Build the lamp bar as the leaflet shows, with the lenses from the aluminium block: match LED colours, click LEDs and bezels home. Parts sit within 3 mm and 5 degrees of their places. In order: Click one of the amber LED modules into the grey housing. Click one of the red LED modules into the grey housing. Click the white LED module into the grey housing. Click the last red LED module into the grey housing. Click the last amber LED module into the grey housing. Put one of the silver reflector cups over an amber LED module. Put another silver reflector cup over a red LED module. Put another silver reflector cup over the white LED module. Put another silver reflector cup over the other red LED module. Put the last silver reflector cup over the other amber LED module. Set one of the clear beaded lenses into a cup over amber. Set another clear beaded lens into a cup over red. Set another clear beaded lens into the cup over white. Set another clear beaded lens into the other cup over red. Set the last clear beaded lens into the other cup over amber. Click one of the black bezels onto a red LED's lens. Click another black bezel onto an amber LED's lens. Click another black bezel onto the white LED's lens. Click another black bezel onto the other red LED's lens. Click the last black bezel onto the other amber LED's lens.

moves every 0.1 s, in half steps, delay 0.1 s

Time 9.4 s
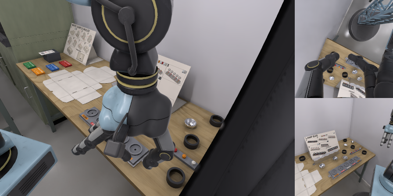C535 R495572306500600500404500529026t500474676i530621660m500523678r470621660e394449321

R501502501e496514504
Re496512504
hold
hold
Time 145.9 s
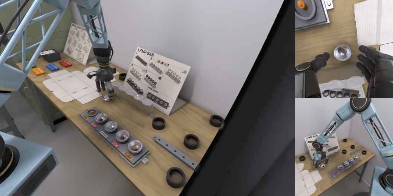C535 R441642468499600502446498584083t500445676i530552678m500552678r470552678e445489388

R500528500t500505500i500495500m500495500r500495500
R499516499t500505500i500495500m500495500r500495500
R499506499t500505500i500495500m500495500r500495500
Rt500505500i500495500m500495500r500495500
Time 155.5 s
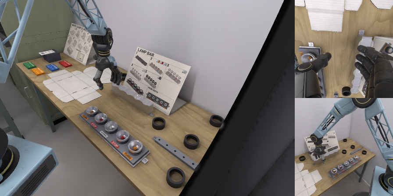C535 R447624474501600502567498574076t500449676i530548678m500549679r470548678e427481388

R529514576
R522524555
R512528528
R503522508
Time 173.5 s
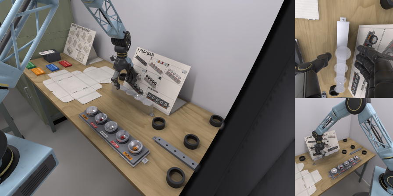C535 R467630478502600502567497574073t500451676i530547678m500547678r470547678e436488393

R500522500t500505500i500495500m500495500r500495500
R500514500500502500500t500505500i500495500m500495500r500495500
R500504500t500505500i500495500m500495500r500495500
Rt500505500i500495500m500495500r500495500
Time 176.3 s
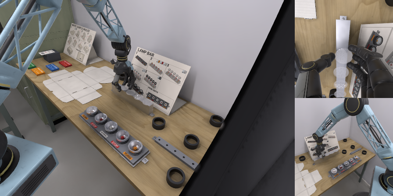C535 R467634478502600502568497573052t500461676i530521678m500537678r470521678e437490394

R499468496
R493454476
R482458449
R473470427
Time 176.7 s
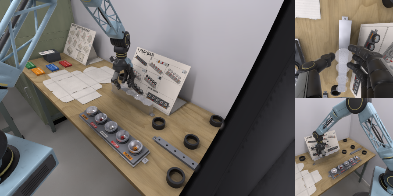C535 R465627473502600502568497573052t500461676i530520678m500537678r470521678e434484388

R468486410
R465500402
R463504397499500501500
R462506396
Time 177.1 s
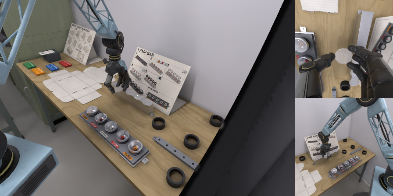C535 R458626454502600502568497573052t500461676i530520678m500537678r470521678e429474377

R463506394
R463506394e485466444
R465506396
R465510399
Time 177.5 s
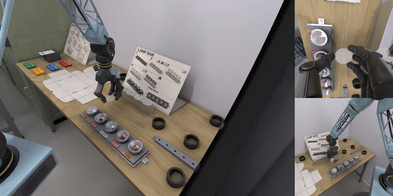C535 R451627433502600503568497573052t500461676i530520678m500537678r470521678e425466365

R466514406
R471522418
R478532434
R487536462
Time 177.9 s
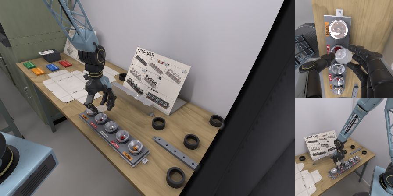C535 R445632416502600502568497573052t500461676i530520678m500537678r470521678e422463360

R494532486
R499518499
R500506500
hold
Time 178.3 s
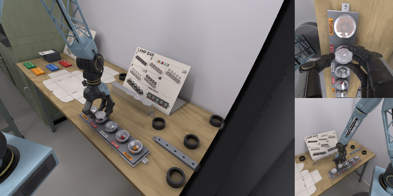C535 R444636414502600502568497573052t500461676i530520678m500537678r470521678e423465363

hold
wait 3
R500506500
R500512500
R500514500
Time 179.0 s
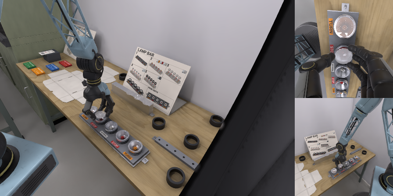C535 R444637414502600502568498573052t500461676i530520678m500537678r470521678e424465364

R500512500
hold
hold
R500500500
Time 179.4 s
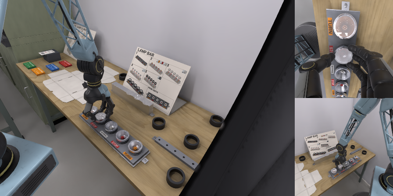C535 R444639414502600502568498573052t500461676i530520678m500537678r470521678e424466365

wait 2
Rt500504499i500498499m500497499r500498499
R500502500t500501500i500499500m500499500r500500501
Rt500499500i500501500m500501500r500501500
Ri500501500r500501500
Rt500499500i500502500m500502500r500501500
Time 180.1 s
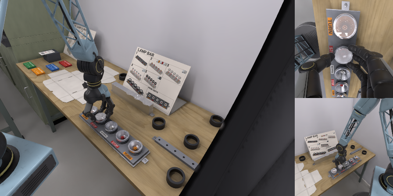C535 R444639414502600502568497573055t500459676i530522678m500538678r470522678e425466365

Rt500499500m500502500r500502500
Rt500495500i500506500m500505500r500506500
Rt500490500i500514500m500508500r500515500
Rt500487500i500519500m500511500r500521500
Rt500488500i500521500m500512500r500521500
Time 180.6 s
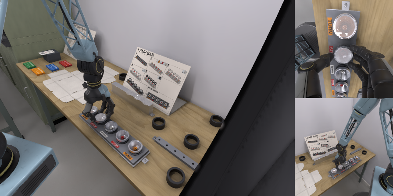C535 R444639414502600502568498573066t500454676i530530679m500543678r470531678e425466365

Rt500493500i500515500m500508500
Rt500497500m500503500
Rt500501500m500499500
R500490500m500498500
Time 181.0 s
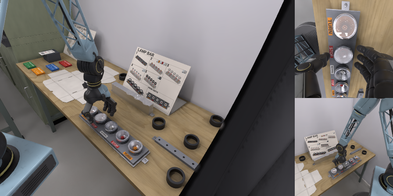C535 R444639414502600502568497573083t500446676i530547679m500552678r470548678e425466365

R500474500t500502500m500497500
R507454510t500503500m500497500
R519444527
R535448550
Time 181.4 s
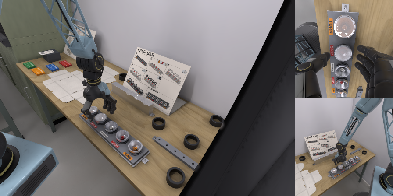C535 R445633415502600502568497573079t500447676i530548679m500549678r470548678e422463360

R548464571
R559478588
R565488597
R565490599
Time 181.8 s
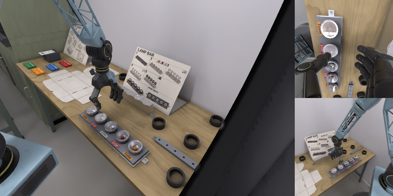C535 R455626430502600501568498573077t500449676i530548679m500549678r470549678e427467365

R565490599
R565490599
R565492597e543544547
R561502590
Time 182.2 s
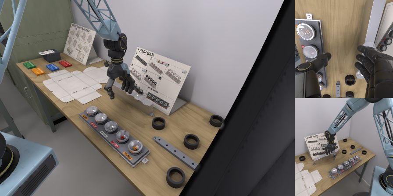C535 R468623450501600501568498573077t500449676i530548679m500549678r470549678e435475375

R555512581
R539522560
R520530534
R507526510
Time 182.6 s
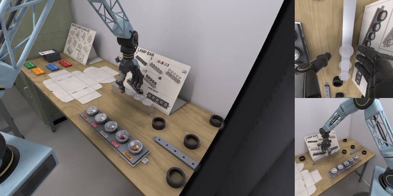C535 R478626465501600501568499573077t500449676i530548679m500549678r470549678e441484384

R501514501
hold
hold
hold
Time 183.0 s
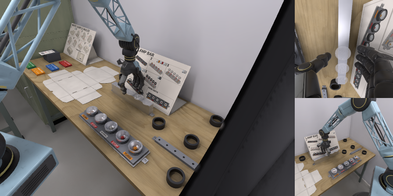C535 R479629465502600502568498573077t500449676i530548679m500549678r470549678e442484385

hold
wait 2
R499512499t500504500i500496500m500497500r500497500
R497522497t500505500i500495500m500495500r500495500
R499528499t500505500m500495500
